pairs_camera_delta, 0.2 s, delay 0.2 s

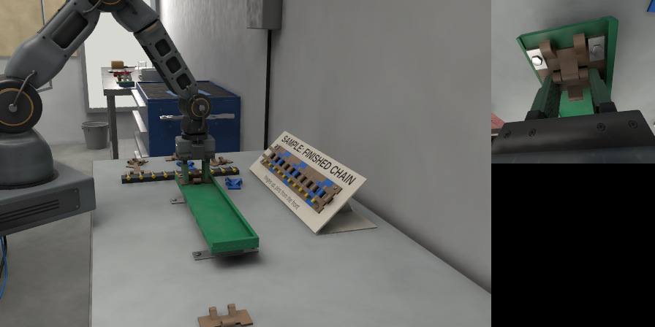R -134 32 1223, -2 96 29, 95 -6 29, 42. Base. Camera 459, 2 -96 -29

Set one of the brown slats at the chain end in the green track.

position x=+0 y=+0 z=+0 rotation rx=+0.2 ry=-0.1 rz=+0.1 grip=+10
